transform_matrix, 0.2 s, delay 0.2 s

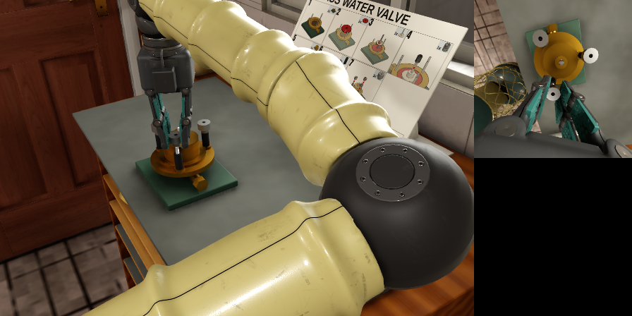R 650 -39 1018, 0 0 -100, 66 -75 0, 20. Camera 197 -589 1405, 63 57 -53, 65 -76 -5
matrix: 0.753 0.659 -0.002 0.650 0.659 -0.753 0.003 -0.039 0.000 -0.004 -1.000 1.018; gripper: 0.020

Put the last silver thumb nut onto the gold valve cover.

matrix: 0.753 0.658 -0.002 0.652 0.658 -0.753 0.003 -0.037 0.000 -0.004 -1.000 1.011; gripper: 0.000
